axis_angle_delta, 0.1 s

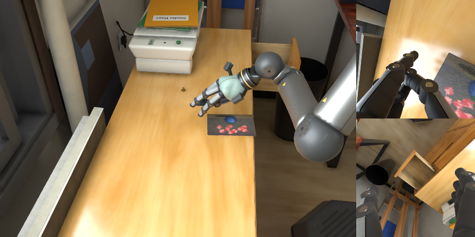R 559 -101 1160, 0 0 -100, 0 100 0, 126, tips 0 -75 145, 23 74 147, 0 74 147, -23 74 147. L 464 464 884, 52 55 -66, -22 -66 -72, 0, tips 0 -25 136, 23 -4 154, 0 -33 156, -23 -2 154. Camera -221 1064 1571, 63 -46 -63, -60 -80 -2

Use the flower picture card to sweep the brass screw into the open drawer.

right position: -0.2 -0.1 0.0; rotation: 0.53 -0.60 -0.59 0.2
left position: -1.7 -3.9 -4.5; rotation: 0.12 0.65 -0.75 8.6; thumb: 0.0 -0.7 -0.7; index: 0.0 -0.4 0.1; middle: 0.0 1.1 -0.1; ring: 0.0 -0.7 0.2
